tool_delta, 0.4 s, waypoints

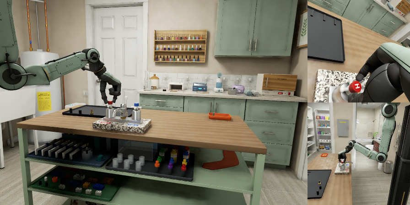R -236 177 1079, 0 100 0, 69 0 72, 17, tips 19 31 148, 20 81 150, 8 53 83, -14 48 77. Base. Camera 1143, 0 17 99, 100 -2 0

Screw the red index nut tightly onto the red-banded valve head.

R500501500500500441499t500500500i500500500m500500504r500500502 B500500500
